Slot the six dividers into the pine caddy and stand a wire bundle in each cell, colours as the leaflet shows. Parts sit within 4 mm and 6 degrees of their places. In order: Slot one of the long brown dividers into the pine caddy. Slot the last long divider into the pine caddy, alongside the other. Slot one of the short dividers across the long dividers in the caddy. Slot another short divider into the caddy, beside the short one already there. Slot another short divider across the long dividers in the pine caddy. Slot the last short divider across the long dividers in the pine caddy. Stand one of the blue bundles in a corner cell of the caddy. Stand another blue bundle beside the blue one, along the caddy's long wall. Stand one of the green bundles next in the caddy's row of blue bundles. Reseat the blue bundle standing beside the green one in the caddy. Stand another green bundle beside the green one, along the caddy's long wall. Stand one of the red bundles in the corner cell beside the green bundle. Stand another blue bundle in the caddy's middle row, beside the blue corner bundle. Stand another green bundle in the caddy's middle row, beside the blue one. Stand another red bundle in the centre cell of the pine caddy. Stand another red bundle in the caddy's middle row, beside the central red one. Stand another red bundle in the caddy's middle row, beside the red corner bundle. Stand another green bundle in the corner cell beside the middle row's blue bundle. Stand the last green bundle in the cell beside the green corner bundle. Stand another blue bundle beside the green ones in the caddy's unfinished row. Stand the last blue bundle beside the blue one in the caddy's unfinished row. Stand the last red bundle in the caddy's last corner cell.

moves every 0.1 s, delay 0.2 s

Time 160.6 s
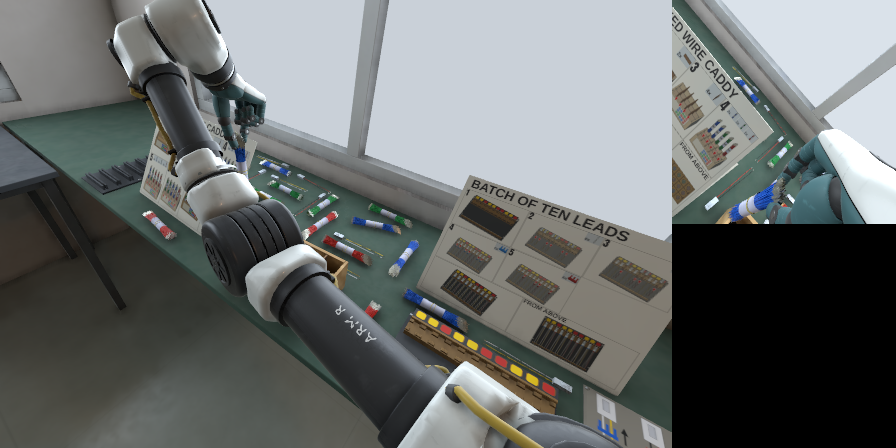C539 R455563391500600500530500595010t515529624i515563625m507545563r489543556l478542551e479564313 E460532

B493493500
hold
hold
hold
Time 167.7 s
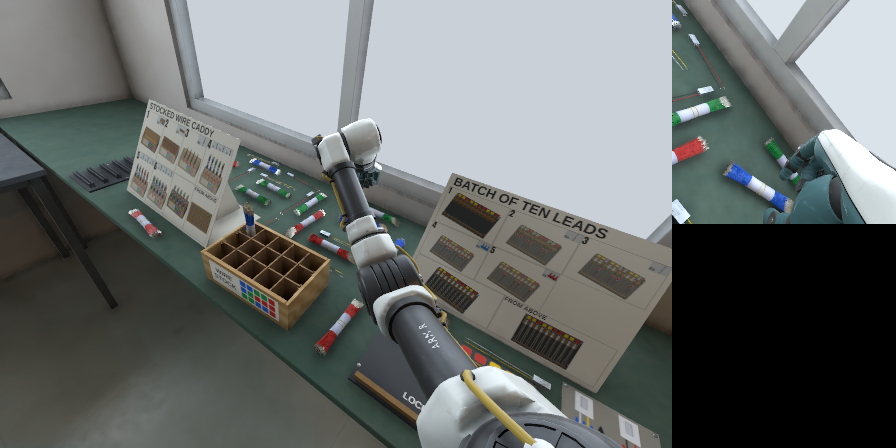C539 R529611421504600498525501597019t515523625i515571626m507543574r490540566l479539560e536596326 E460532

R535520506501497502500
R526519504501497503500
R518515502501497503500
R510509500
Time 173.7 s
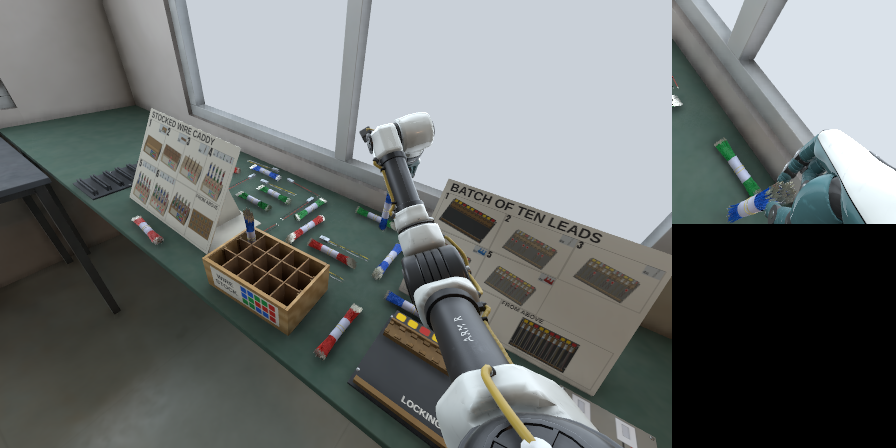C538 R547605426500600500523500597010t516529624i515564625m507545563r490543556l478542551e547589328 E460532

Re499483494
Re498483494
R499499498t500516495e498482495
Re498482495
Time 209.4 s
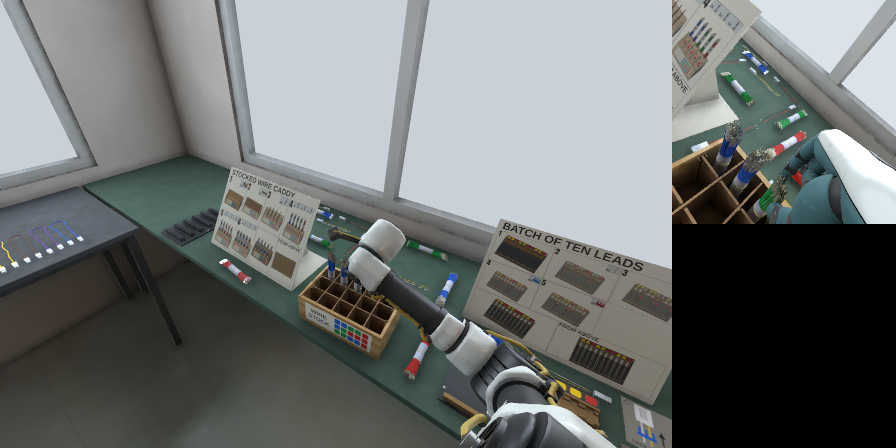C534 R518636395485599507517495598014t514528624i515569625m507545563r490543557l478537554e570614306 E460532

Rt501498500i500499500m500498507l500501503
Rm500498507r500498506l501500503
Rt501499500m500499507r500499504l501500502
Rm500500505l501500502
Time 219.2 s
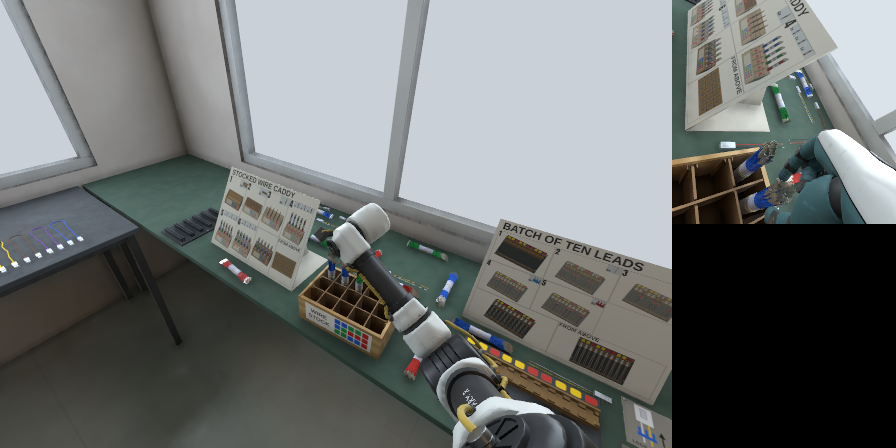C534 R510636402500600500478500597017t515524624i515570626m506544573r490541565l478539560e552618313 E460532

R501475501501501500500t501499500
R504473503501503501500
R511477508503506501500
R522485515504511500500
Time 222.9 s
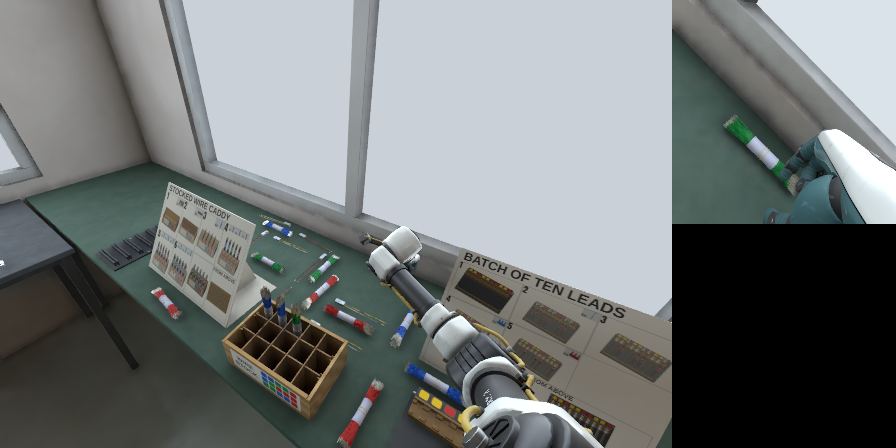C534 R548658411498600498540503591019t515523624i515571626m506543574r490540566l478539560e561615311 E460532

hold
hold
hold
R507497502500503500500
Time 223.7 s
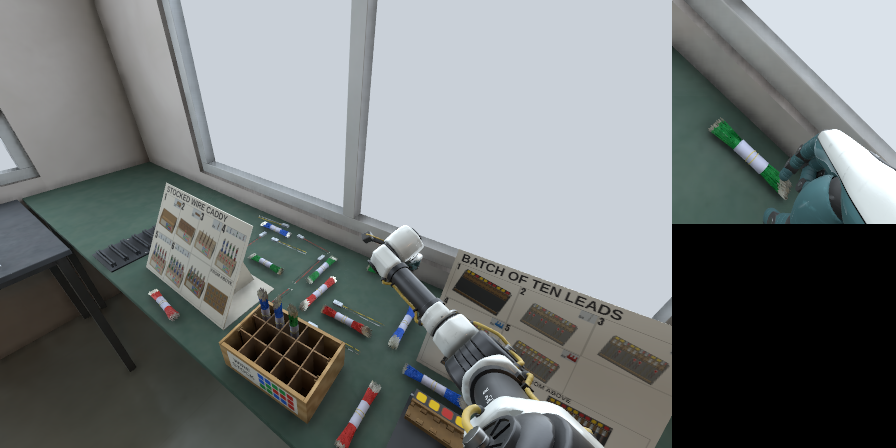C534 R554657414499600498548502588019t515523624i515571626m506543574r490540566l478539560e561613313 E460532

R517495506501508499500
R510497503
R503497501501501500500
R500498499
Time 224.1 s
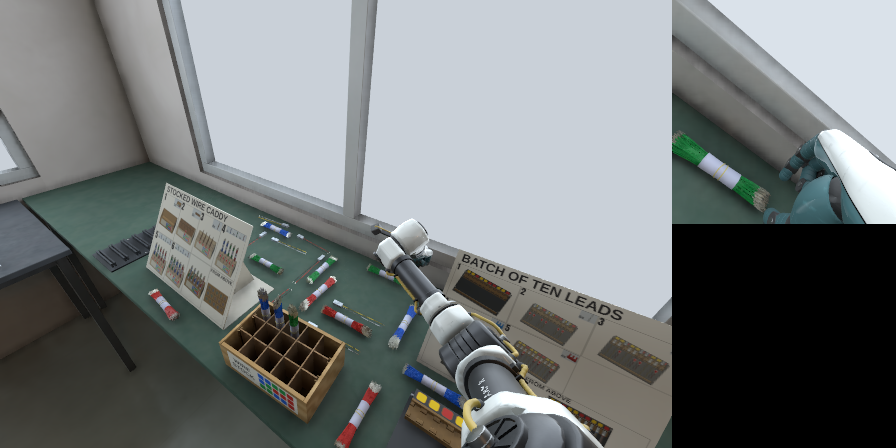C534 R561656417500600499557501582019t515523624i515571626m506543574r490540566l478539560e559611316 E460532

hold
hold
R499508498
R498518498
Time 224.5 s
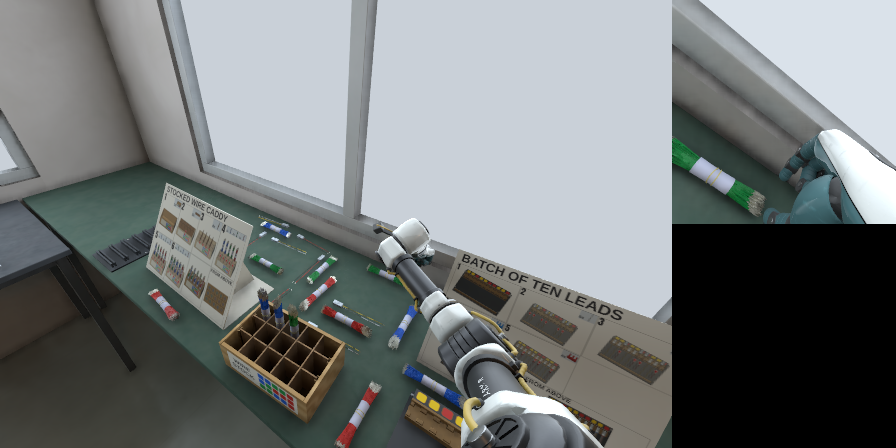C534 R561656417500600500557500582019t515523624i515571626m506543574r490540566l478539560e559611316 E460532

R498526498
R499527498
R499523498
R499515498
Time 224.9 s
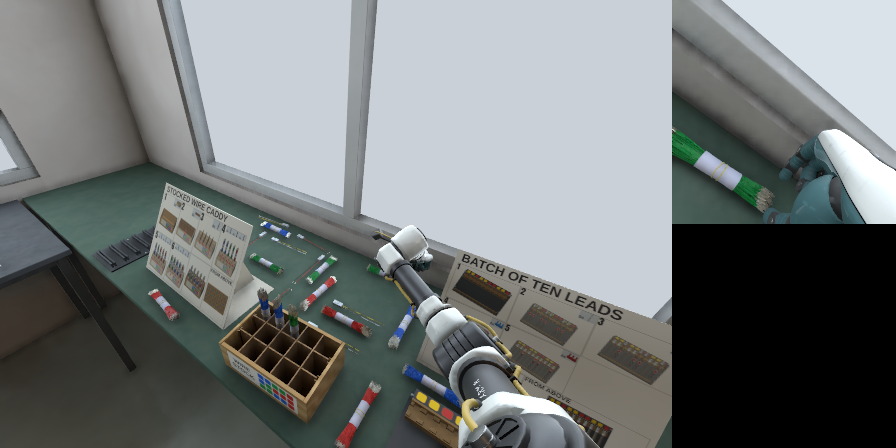C534 R560664417500600500557501582019t515523624i515571626m506543574r490540566l478539560e555614315 E460532

R499507499
hold
hold
hold
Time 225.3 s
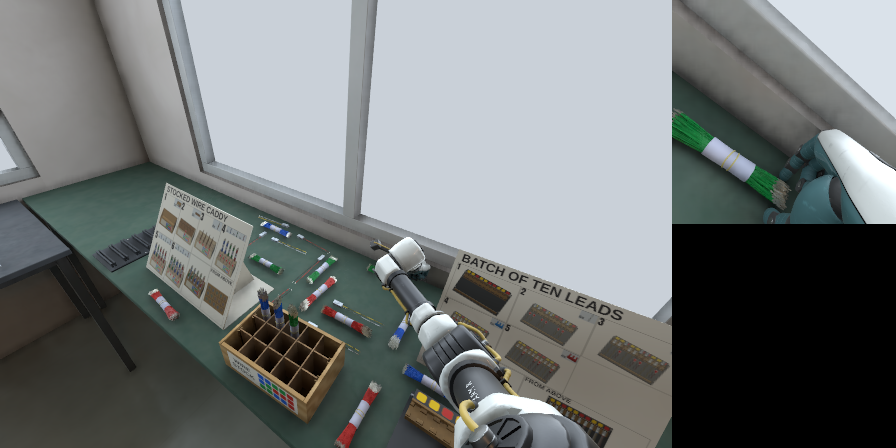C534 R560670417500600500557500582019t515523624i515571626m506543574r490540566l478539560e552615315 E460532

hold
R501498498
hold
R501497499
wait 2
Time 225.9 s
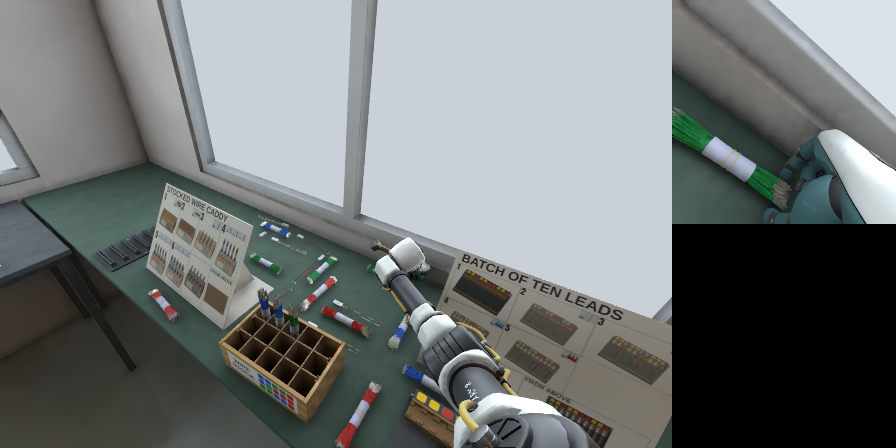C534 R560670417500600500557500582019t515523624i515571626m506543574r490540566l478539560e553615315 E460532

hold
Rt499505500i500494500
hold
Rt500505500i501494500
Rt501504500i501494500
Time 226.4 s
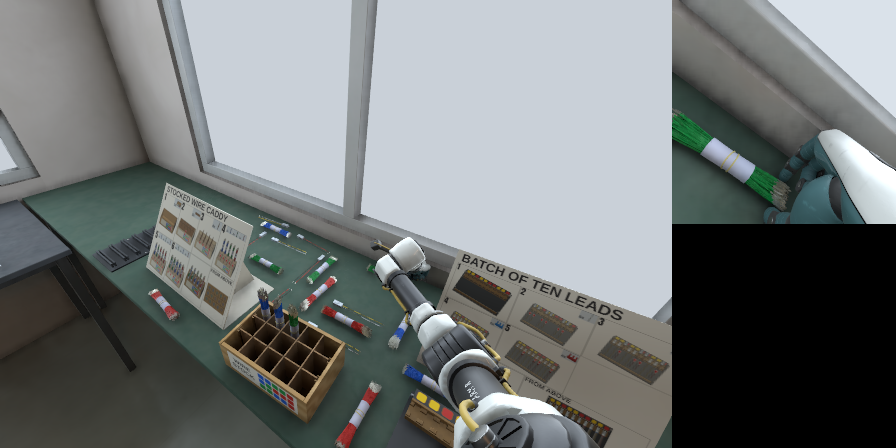C534 R561670417500600500557500582014t515526624i515567626m506543574r490540566l478539560e553615315 E460532

Rt501500500i500497499
Rt500503499i500495498m500500499r500501499l501500499
Rm500500497r500501498l501500498
Rt500506499i501496499r500500497l501500497
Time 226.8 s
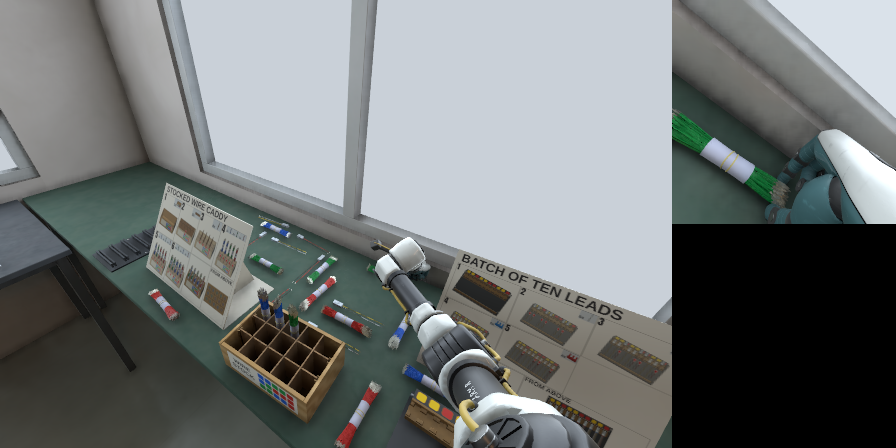C534 R561670417500600500557500582012t515527624i515564625m506544574r490540565l479539559e553615315 E460532

Rt500505499m500500497r500500497
hold
Rm500500498l500501499
R500496498
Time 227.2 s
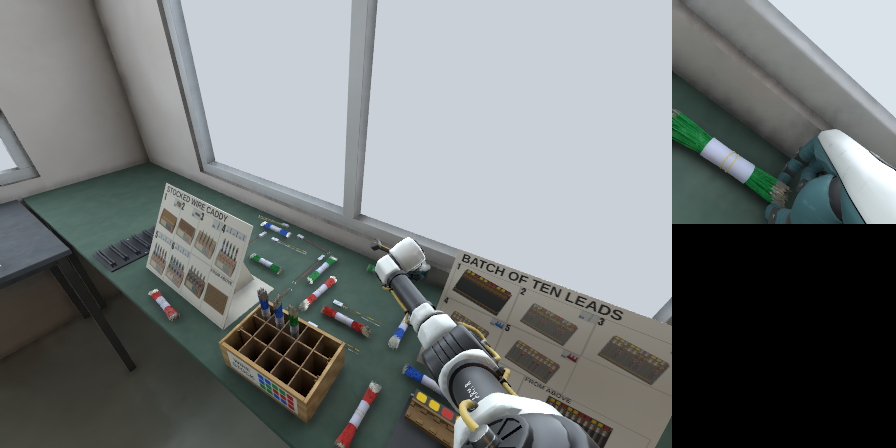C534 R561670417500600500557500582011t515527624i516564625m507544570r490540562l479539557e553615315 E460532

R499488498501500499500
R499477498
R500464498
R500454498
R500448498
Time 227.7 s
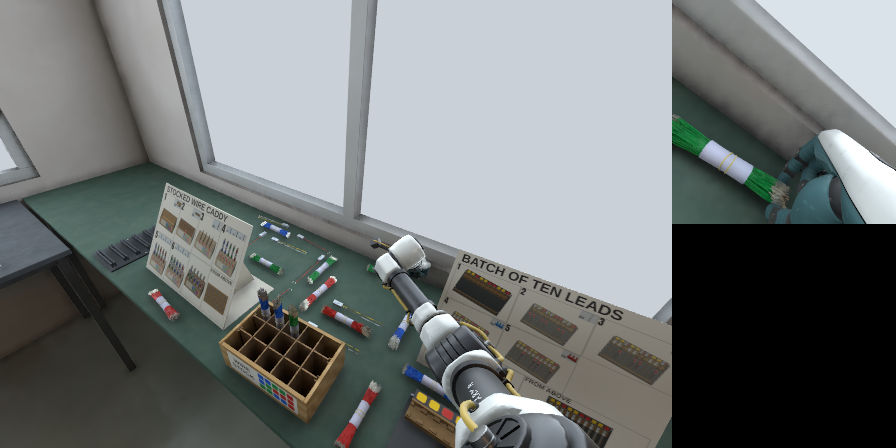C534 R560665417501600501557499582011t515527624i516564625m507544569r490541562l479540556e556614315 E460532

R500446498
R500449498
R499455498
R499464499
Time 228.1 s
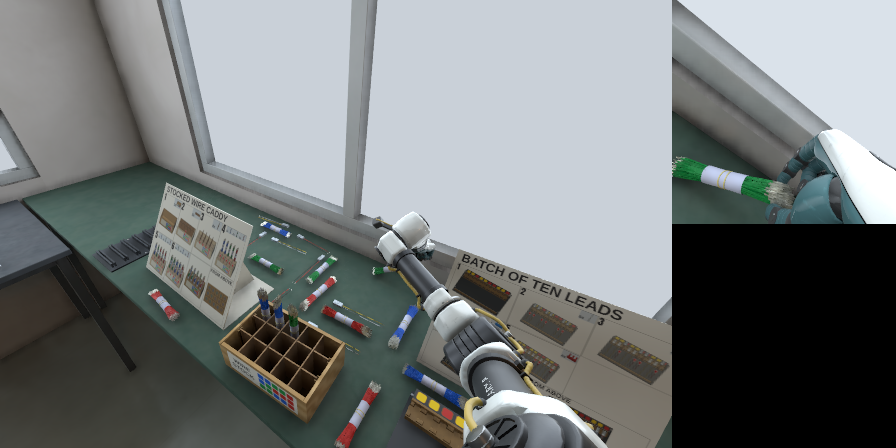C534 R560642417501600501557499582011t515528624i516564625m507544569r490541562l479540556e563607317 E460532

R500473499
R500483499
hold
hold
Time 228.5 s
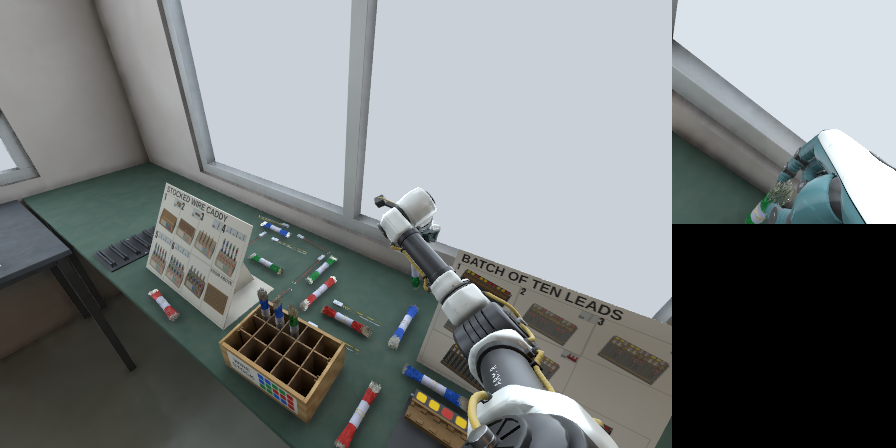C534 R560632417501600501557499582011t515528624i516564625m507544569r490541562l479540556e565603319 E460532

hold
hold
hold
R499498498
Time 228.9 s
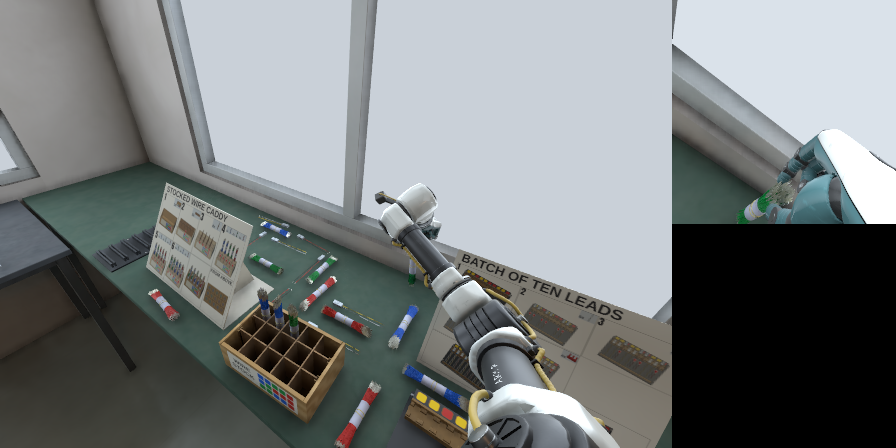C534 R560631417501600501557499582011t515528624i516564625m507544569r490541562l479540556e565603319 E460532

hold
hold
hold
R494495496499497501500t502509498i501491498
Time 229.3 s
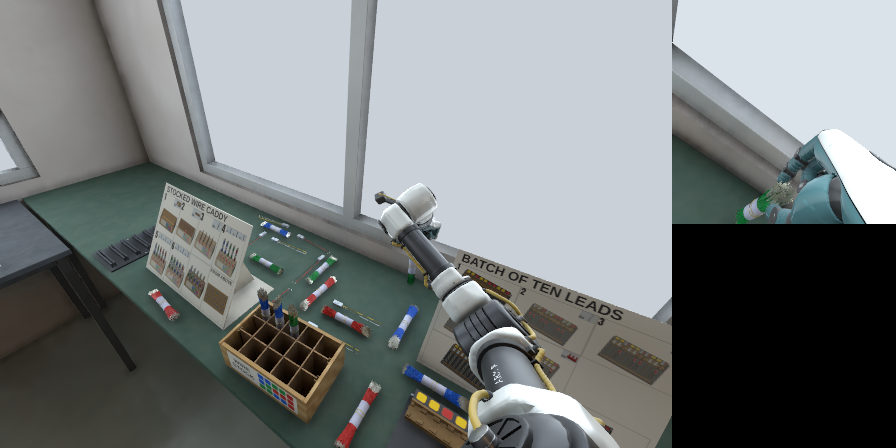C534 R560631417501600501557499582011t515528624i516564625m507544569r490541562l479540556e565603319 E460532

R488492493497494502500t503515496i502486496m500500498r500501498l500500498
R481487490495489502500t503519495i502483495m500500497r500500497
R477485488494486502500i502483495m500500497r500500497l500501498
R474484487494483503500m500500497r500501497l501501498
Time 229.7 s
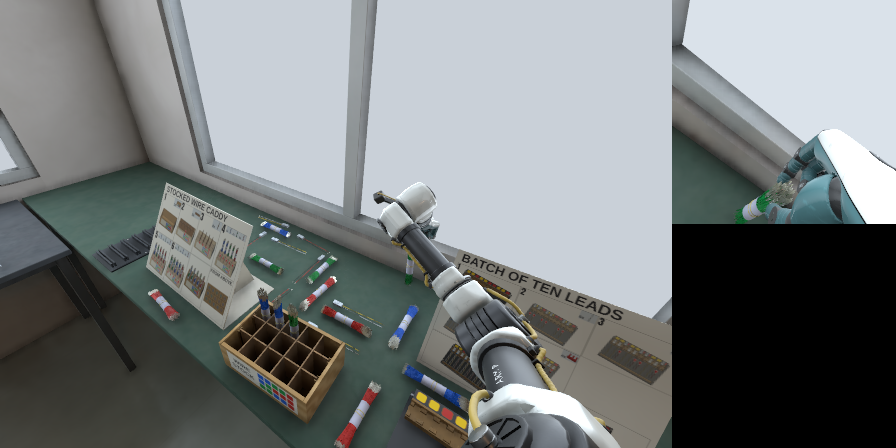C534 R557630415499600498552503585010t516528624i516563625m507544568r490541561l479540555e566603319 E460532

R473483486493482503500t501517495i503482494m500500497l500501498
R473483485494481502500r500501498l500501498
R473483485495481502500
R474483484495481502500m500501499r499501499
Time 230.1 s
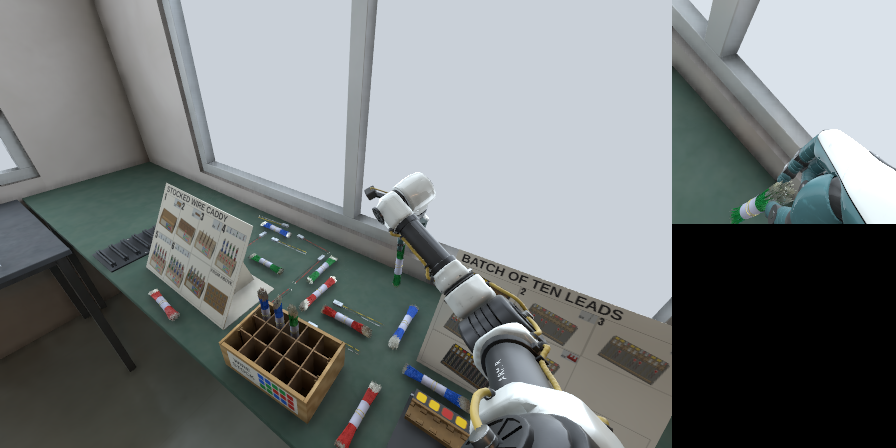C534 R546624410498599488530512595009t516529624i515564626m507544564r490542558l479541552e566600320 E460532

R475483484496481502500
R476484483496481502500
R476484483497481502500
R476484483497481502500
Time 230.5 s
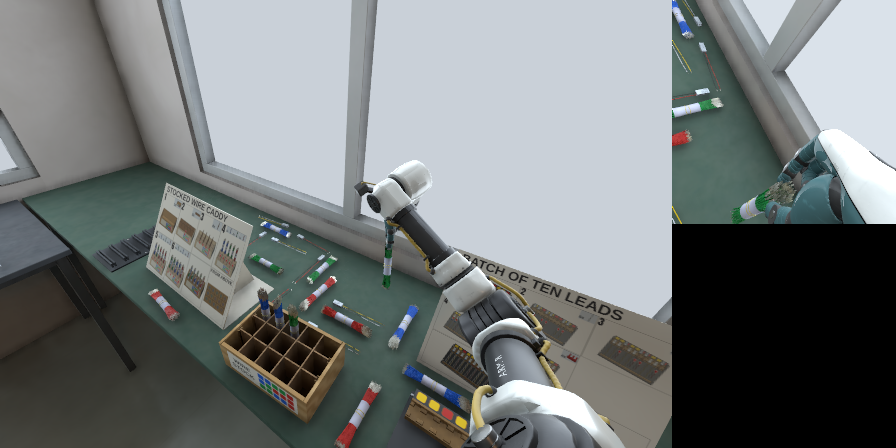C534 R535618403500598481500519598010t516529624i515563626m507545563r490542556l478542552e567599321 E460532

R476484482498480502500
R476484481498480502500
R477484481499480502500
R478484481499480503500
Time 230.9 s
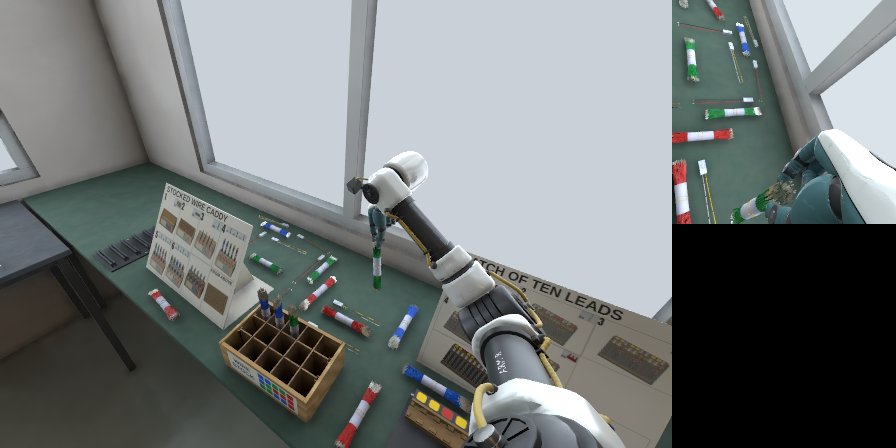C534 R525612396503598479472522594010t516529624i515563626m507545563r490543556l478542552e566597322 E460532

R479485481499481502500
R479485481500481502500
R478486480500481503500
R480486480500480503500
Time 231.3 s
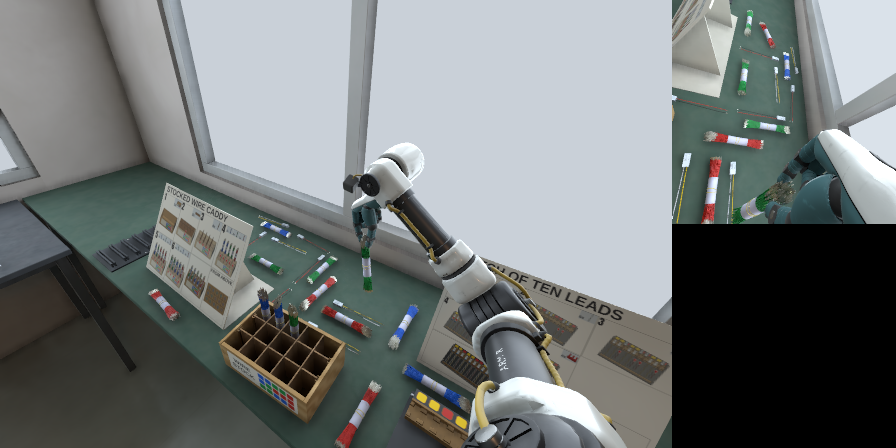C534 R517607390506598479450521584010t516529624i515563626m507545563r490543556l478542552e565596323 E460532

R481486479501480502500
R481486479501480502500
R481486479501481503500
R481487479501481503500t500517495r500501499l500500499
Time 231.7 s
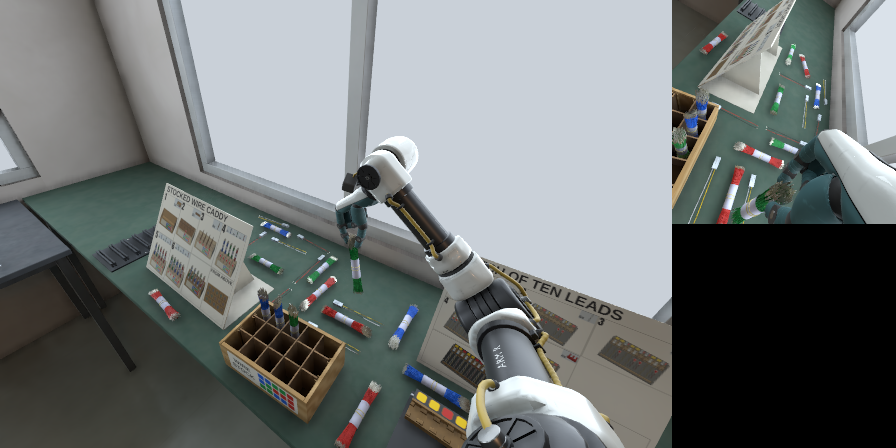C534 R510602382509598482428519567010t516529624i515563626m507545563r490543556l478542552e564595324 E460532

R482488478502481503500
R482488478502481504500
R483489478502481504500
R484489478502481504500
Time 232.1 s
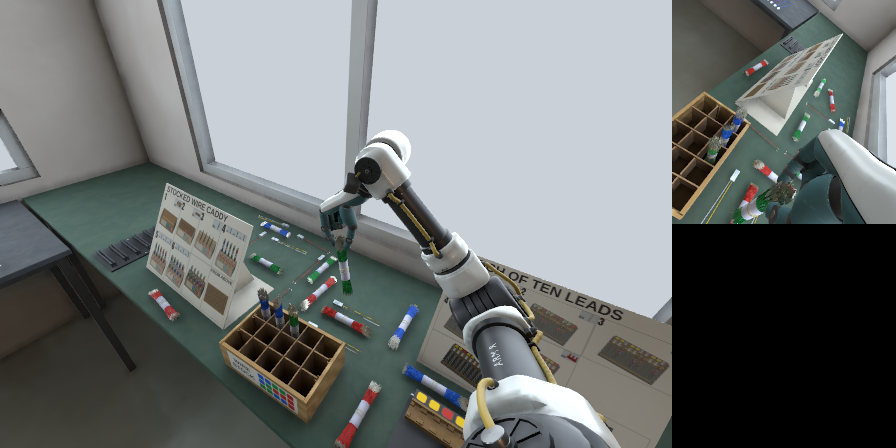C534 R502598374509599487412514545010t515529624i515563626m507545563r490543556l478542551e563595325 E460532

R484490478503481503500
R485491479503481504500
R486492479503481504500
R488494479502481504500
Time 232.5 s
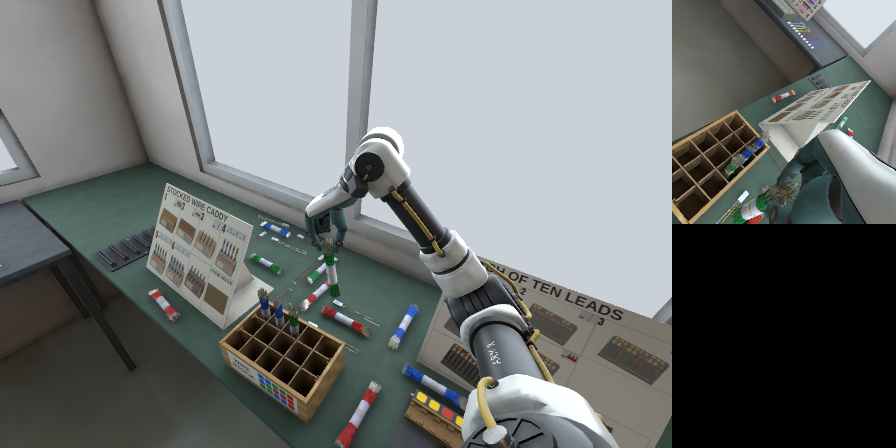C534 R495594365506600494402507516010t515529624i515563626m507545563r490543556l478542551e561595326 E460532

R488496479502481504500
R490498482502483503500
R492500486502486503500
R494501489501489502500
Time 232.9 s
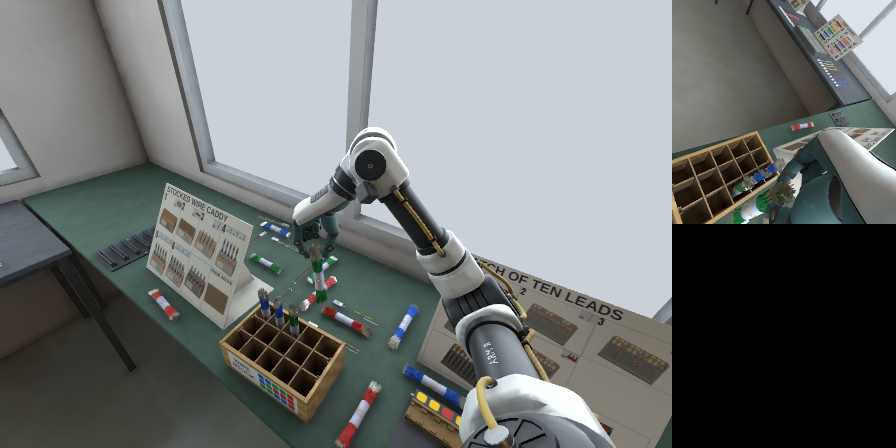C534 R490593358503600498400502493010t515529624i515563626m507545563r490543556l478542551e559596326 E460532

R496502491500491502500
hold
R499499497
R499498498500500500500
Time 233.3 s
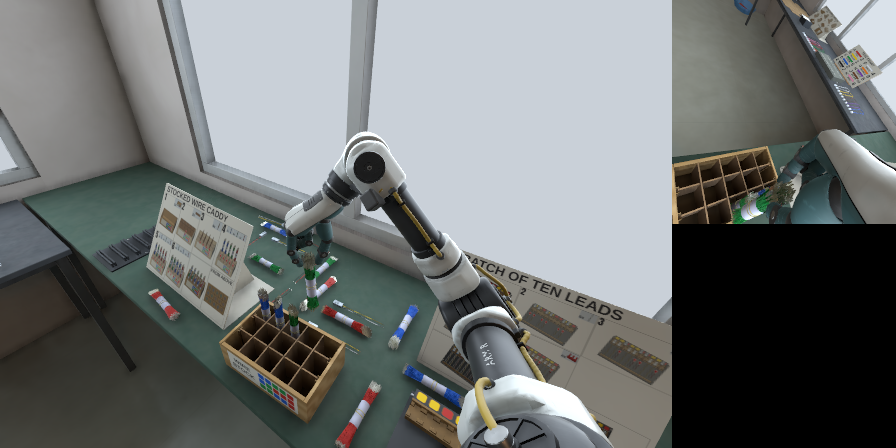C534 R488594354500600500403500477010t515529624i515563626m507545563r490543556l478542551e559597326 E460532

hold
hold
R500498499l501499502
hold
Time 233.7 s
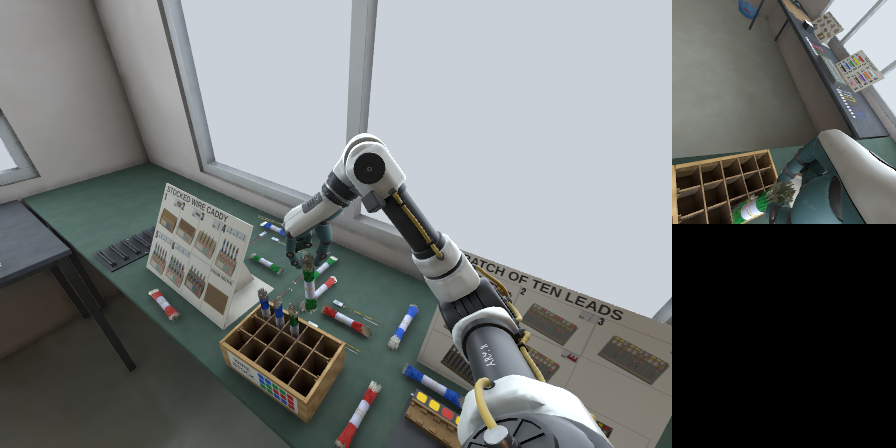C534 R488594354500600500403499477010t515529624i515563626m507545563r490543556l478542551e559597326 E460532

hold
Rl501499501
hold
Rl501499501
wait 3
R499507497498500501500
R499517495497500502500
R500528496497500502500
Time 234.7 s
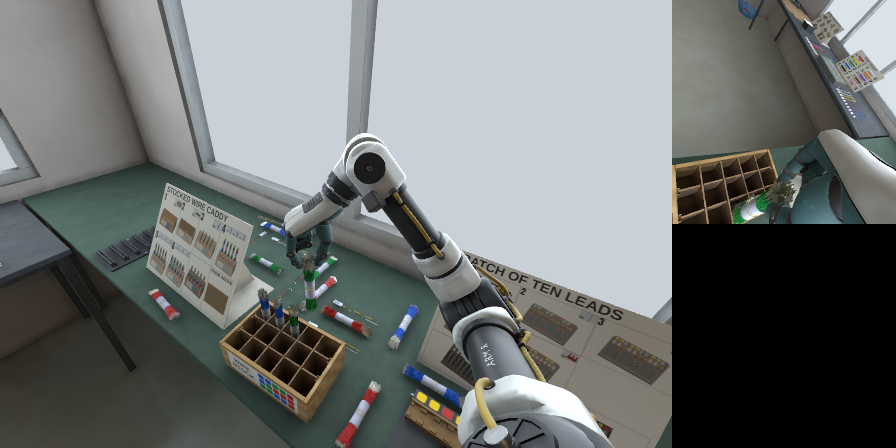C534 R488594354499600499403499478010t515529624i515563626m507545563r490543556l479540553e560597325 E460532

R500536497
R500544499
R499547499
R499546499
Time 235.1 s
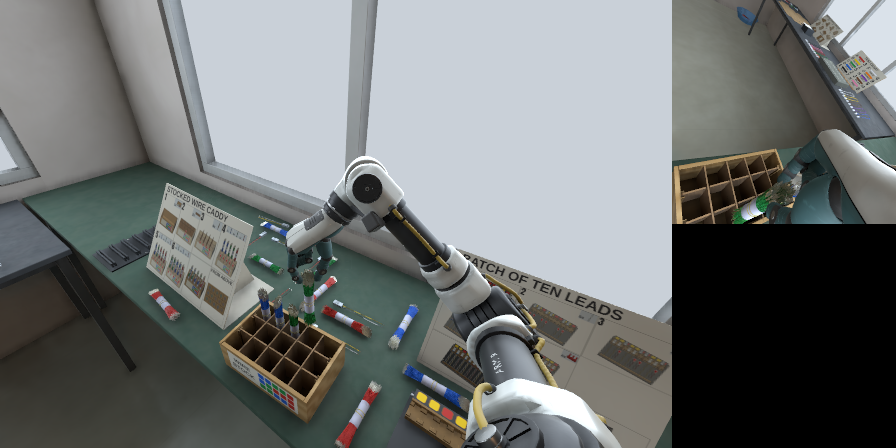C534 R488608353497600496403496477010t515529624i515563626m507545563r490543556l479540553e566601320 E460532

R499543499
R500537499
R500530499
R500521499
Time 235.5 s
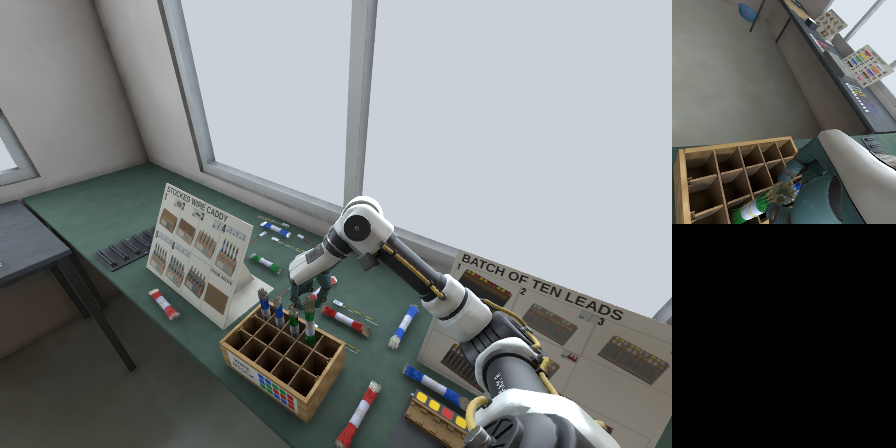C534 R488627353497600496403496478010t515529624i515563626m507545563r490543556l479540553e567609313 E460532

R499515498
R499507498
hold
hold
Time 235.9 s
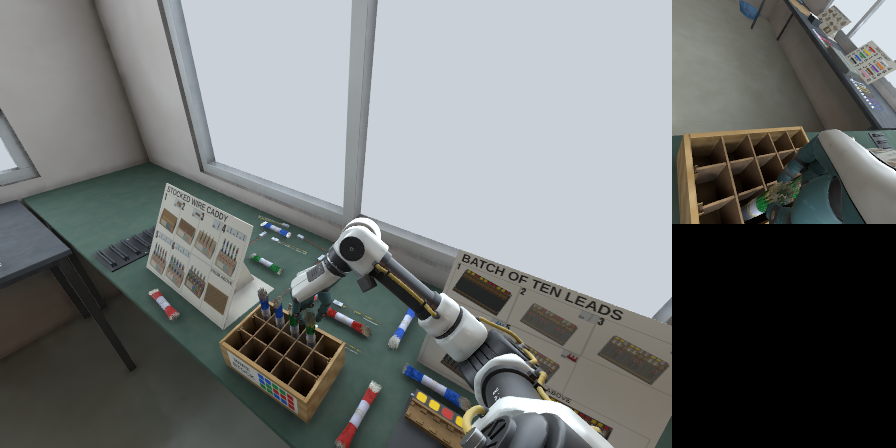C534 R488636353497600496403496478010t515529624i515563626m507545563r490543556l479540553e566613311 E460532

hold
hold
hold
R499499500
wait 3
